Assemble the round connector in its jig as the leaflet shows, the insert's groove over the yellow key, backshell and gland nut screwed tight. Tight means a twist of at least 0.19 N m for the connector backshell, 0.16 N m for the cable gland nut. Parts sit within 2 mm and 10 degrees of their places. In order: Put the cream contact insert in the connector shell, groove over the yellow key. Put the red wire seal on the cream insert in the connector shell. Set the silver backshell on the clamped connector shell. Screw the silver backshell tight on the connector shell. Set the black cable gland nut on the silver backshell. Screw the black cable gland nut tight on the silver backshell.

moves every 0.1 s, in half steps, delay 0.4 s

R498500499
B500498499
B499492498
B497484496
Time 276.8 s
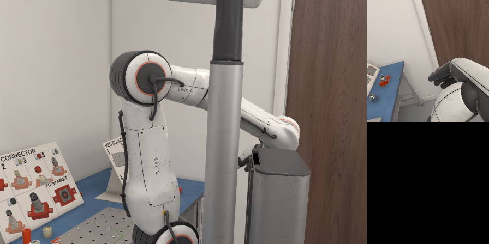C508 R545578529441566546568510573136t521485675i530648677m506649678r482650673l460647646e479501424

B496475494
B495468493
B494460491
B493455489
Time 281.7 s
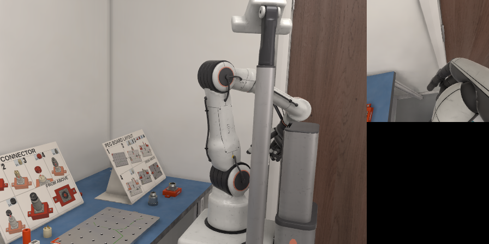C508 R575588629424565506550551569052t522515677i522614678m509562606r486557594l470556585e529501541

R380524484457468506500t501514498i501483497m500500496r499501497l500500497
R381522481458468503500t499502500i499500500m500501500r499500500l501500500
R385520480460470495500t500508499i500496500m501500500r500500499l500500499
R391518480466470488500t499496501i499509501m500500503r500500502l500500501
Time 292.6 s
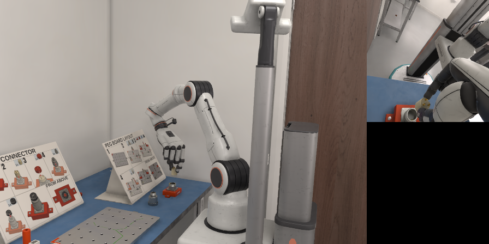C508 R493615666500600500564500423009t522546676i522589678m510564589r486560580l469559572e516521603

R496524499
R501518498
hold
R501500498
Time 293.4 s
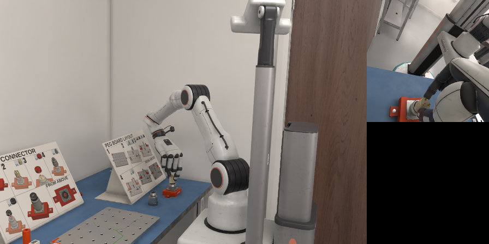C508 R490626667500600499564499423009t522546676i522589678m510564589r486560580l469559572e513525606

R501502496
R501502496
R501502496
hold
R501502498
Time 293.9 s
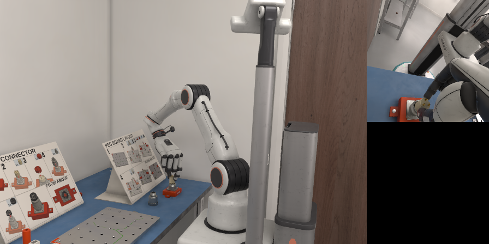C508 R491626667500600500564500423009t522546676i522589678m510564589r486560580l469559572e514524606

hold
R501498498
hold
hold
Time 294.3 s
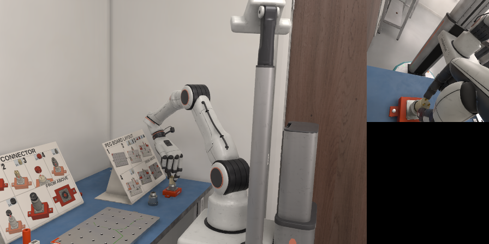C508 R491627667500600500564500423009t522546676i522589678m510564589r486560580l469559572e514524606

hold
hold
hold
hold
R503498497500502500500
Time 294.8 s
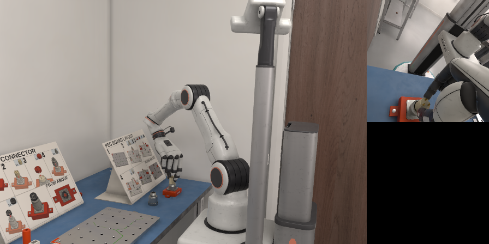C508 R490627667500600500564500423009t522546676i522589678m510564589r486560580l469559572e513524606

R503498497502504501500
hold
R501500498500502500500
R501502498
hold
R501504496
hold
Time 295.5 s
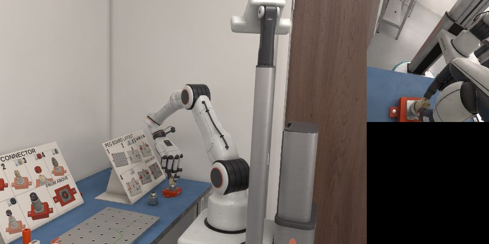C508 R491627667500600500563500422009t522546676i522589678m510564589r486560580l469559572e514524606

R501498498
hold
hold
hold
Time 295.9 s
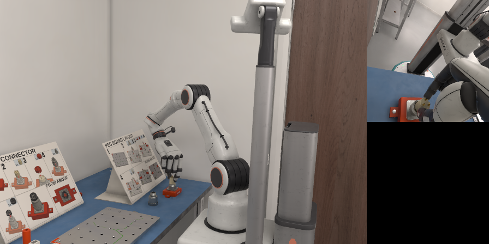C508 R491627667500600500562500422009t522546676i522589678m510564589r486560580l469559572e514524606

hold
hold
hold
R499498496500496500500
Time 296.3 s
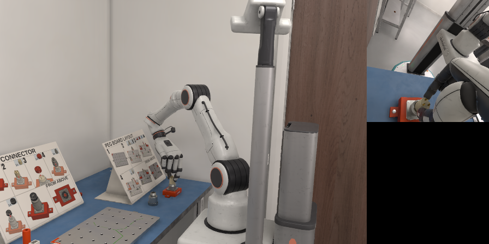C508 R491627667500600500562500422009t522546676i522589678m510564589r486560580l469559572e514524606

hold
R499500498500498500500
hold
R501502498
hold
R501504498
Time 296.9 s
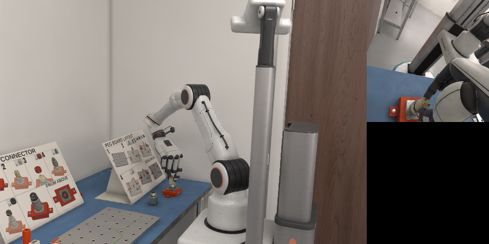C508 R490627666500600500564500423009t522546676i522589678m510564589r486560580l469559572e514524606

R501506498
R501498498
hold
hold
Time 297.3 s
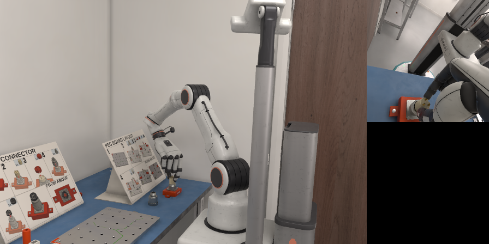C508 R490627667500600500564500423009t522546676i522589678m510564589r486560580l469559572e513524606

hold
hold
hold
R501500498500498500500
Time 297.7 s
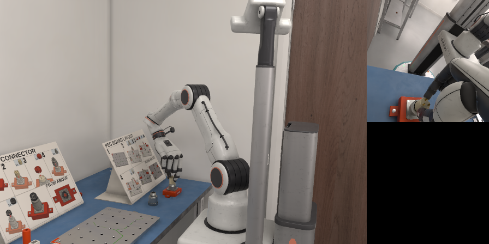C508 R490627667500600500564500423009t522546676i522589678m510564589r486560580l469559572e513524606

R501498496500490500500
R504498495500482500500
R503500497500484500500
hold
R501502496
hold
R501504496
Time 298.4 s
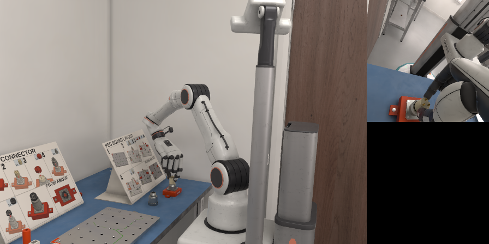C508 R491627666500600500571500429009t522546676i522589678m510564589r486560580l469559572e513523605

R503506497
R501498498500500500500
hold
hold
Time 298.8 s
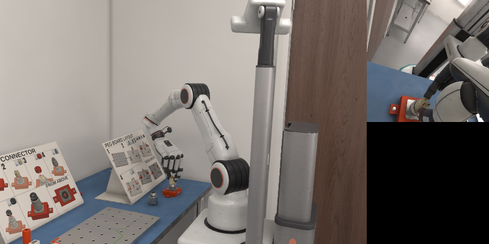C508 R491627666500600500572500430009t523546676i522589678m510564589r486560580l469559572e513523604

hold
hold
hold
hold
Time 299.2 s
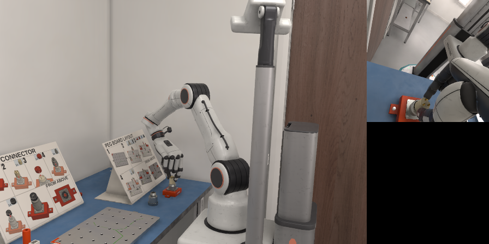C508 R491627666500600500572500430009t523546676i522589678m510564589r486560580l469559572e513523604

R503498497500510500500
R503498497500522500500
R501500496499518502500
hold
R501502496
R501504496500500500500
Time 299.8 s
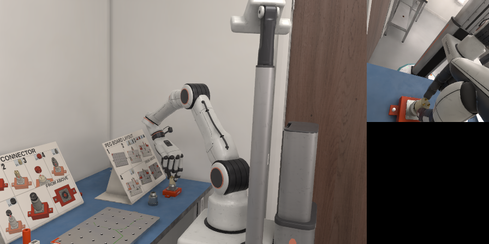C508 R491627666500600500568500426009t522546676i522589678m510564589r486560580l469559572e513523605

R501504496
R501498498
hold
hold
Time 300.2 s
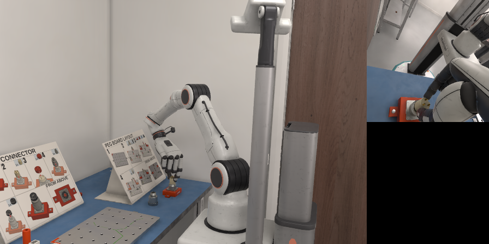C508 R491627666500600500564500423009t522546676i522589678m510564589r486560580l469559572e514524606

hold
hold
hold
hold
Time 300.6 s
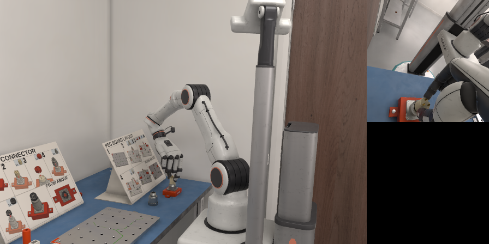C508 R491627666500600500563500423009t522546676i522589678m510564589r486560580l469559572e514524606

R501498496500506500500
R501498496500514500500
R501500496500514500500t501523493r499501499
hold
R501502496
R501504496
hold
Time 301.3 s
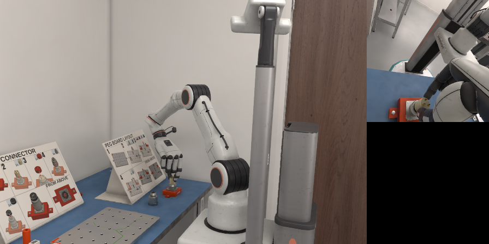C508 R491627666500600500558500419009t522546676i522589678m510564589r486560580l469559572e514524606

R501498498500500500500
hold
hold
R501498496
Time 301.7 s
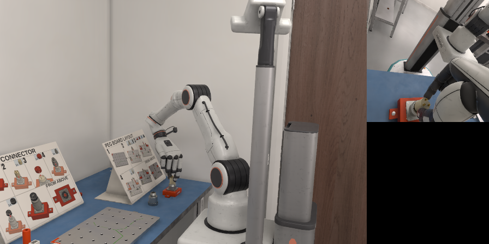C508 R491627666500600500557500418009t522546676i522588678m510564589r485561579l469559572e514524607

hold
hold
hold
R501502496
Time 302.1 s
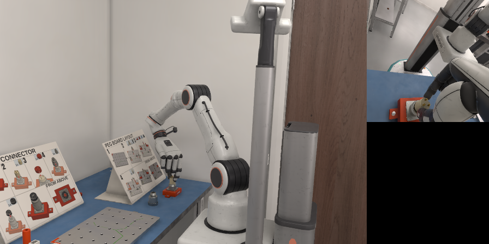C508 R491627666500600500557500418009t522546676i522589678m510564589r485561579l469559572e514525607

hold
R501504496
hold
hold
R501502496
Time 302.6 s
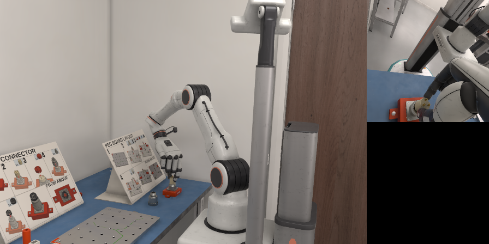C508 R491627666500600500557500418009t522546676i522588678m510564589r485561579l469559572e514524607

R501500496
hold
R502498494
hold
R499500496
R499504496
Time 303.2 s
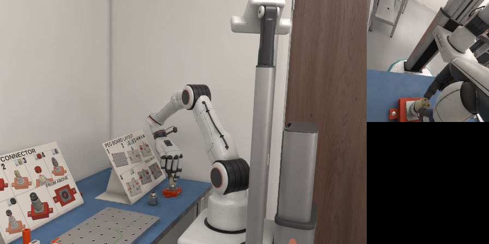C508 R491627666500600500557500418009t522546676i522588678m510564589r485561579l469559572e514524607

R501504496
hold
R501504496
R501506496
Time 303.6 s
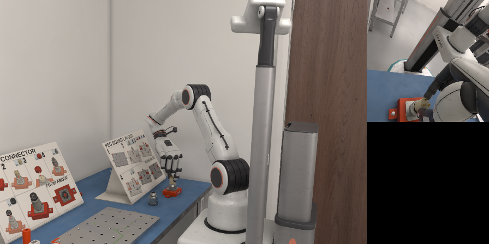C508 R491627666500600500557500418009t522546676i522588678m510564589r485561579l469559572e514524606

R501506498
hold
hold
R499504496
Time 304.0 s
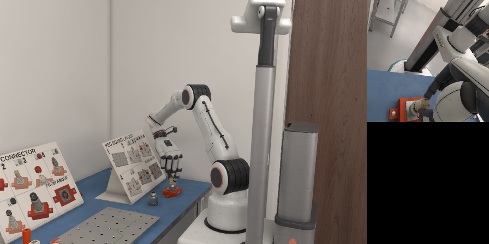C508 R491627666500600501557500418009t522546676i522588677m510564589r485561579l469559572e514524607

R497502497
hold
R501500498
R502498501
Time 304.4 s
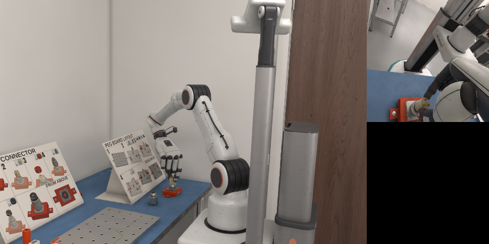C508 R491627666500600501557500418009t522546676i522588677m510564589r485561579l469559572e514524607

hold
R502498501
R504498499t503523492
R504500499
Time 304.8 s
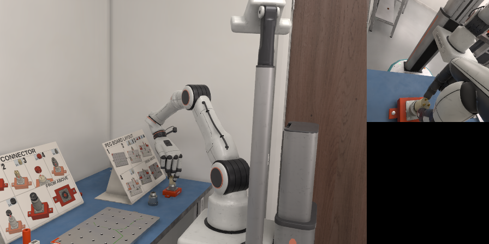C508 R491627666500600500557500418009t522546676i522589678m510564589r485561579l469559572e514525607

R502502499
R501504498
R501506498
hold
